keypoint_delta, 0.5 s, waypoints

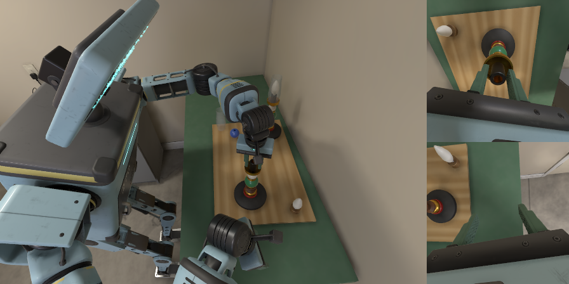R 77 644 165, 40 91 9, 20 1 -98, 76. L 93 595 427, 0 100 -1, -96 1 29, 35. Base. Camera 1598, -6 74 67, 100 8 0

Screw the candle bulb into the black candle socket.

R500500500 L500500499514500446485501556
